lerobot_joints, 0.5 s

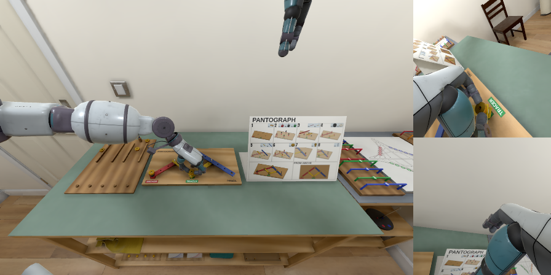R joints 137 29 -73 101 77 -105 74, 688 -14 529, 0 0 -100, 99 -11 0, 119, tips 21 -14 152, 30 130 154, 6 130 155. L joints 119 69 -113 119 110 -44 -49, 553 229 41, 0 1 -100, -10 99 1, 9, tips 25 -37 132, 26 -78 135, 8 -54 88. Torso joints 452. Base. Camera 209 30 570, 73 27 -63, 35 -94 0
{"right_j1.pos": 137.5, "right_j2.pos": 29.1, "right_j3.pos": -73.3, "right_j4.pos": 101.3, "right_j5.pos": 77.1, "right_j6.pos": -105.1, "right_j7.pos": 73.7, "right_grip.pos": 100, "right_thumb_x.pos": 21.3, "right_thumb_y.pos": -13.6, "right_thumb_z.pos": 151.9, "right_index_x.pos": 29.9, "right_index_y.pos": 129.6, "right_index_z.pos": 153.6, "right_middle_x.pos": 5.8, "right_middle_y.pos": 130.3, "right_middle_z.pos": 154.5, "left_j1.pos": 119.3, "left_j2.pos": 69.1, "left_j3.pos": -112.7, "left_j4.pos": 118.8, "left_j5.pos": 109.5, "left_j6.pos": -44.1, "left_j7.pos": -48.8, "left_grip.pos": 8, "left_thumb_x.pos": 24.6, "left_thumb_y.pos": -36.6, "left_thumb_z.pos": 132.5, "left_index_x.pos": 26.3, "left_index_y.pos": -78.1, "left_index_z.pos": 134.8, "left_middle_x.pos": 8.4, "left_middle_y.pos": -54.1, "left_middle_z.pos": 88.2, "t1.pos": 452.4, "forward.pos": 0.0, "left.pos": 0.0, "turn_left.pos": 0.0}

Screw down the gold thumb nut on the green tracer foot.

{"right_j1.pos": 137.5, "right_j2.pos": 29.1, "right_j3.pos": -73.3, "right_j4.pos": 101.3, "right_j5.pos": 77.1, "right_j6.pos": -105.1, "right_j7.pos": 73.7, "right_grip.pos": 100, "right_thumb_x.pos": 21.2, "right_thumb_y.pos": -13.5, "right_thumb_z.pos": 151.9, "right_index_x.pos": 30.0, "right_index_y.pos": 129.5, "right_index_z.pos": 153.6, "right_middle_x.pos": 5.7, "right_middle_y.pos": 130.2, "right_middle_z.pos": 154.5, "left_j1.pos": 116.8, "left_j2.pos": 55.7, "left_j3.pos": -108.8, "left_j4.pos": 107.3, "left_j5.pos": 122.1, "left_j6.pos": -75.5, "left_j7.pos": -99.2, "left_grip.pos": 0, "left_thumb_x.pos": 24.8, "left_thumb_y.pos": -42.7, "left_thumb_z.pos": 130.6, "left_index_x.pos": 27.2, "left_index_y.pos": -72.8, "left_index_z.pos": 132.9, "left_middle_x.pos": 8.4, "left_middle_y.pos": -54.1, "left_middle_z.pos": 80.9, "t1.pos": 451.8, "forward.pos": 0.1, "left.pos": -0.1, "turn_left.pos": 0.0}
